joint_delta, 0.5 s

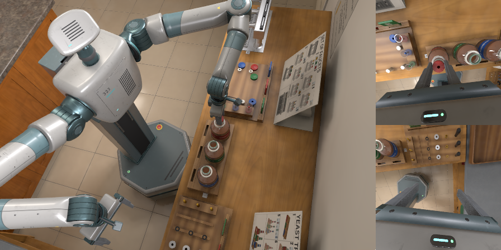R joints -10 122 12 124 118 -73 36, 427 -431 383, 0 0 -100, 0 -100 0, 128. L joints 97 41 -105 124 -92 78 -83, 494 172 202, 0 0 -100, 26 -97 0, 38. Torso joints 743. Base. Camera 819 -334 1345, -34 31 -89, 84 52 -14

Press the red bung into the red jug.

R496502503497502500498500 L491496481493483483499490 T498 B500500500
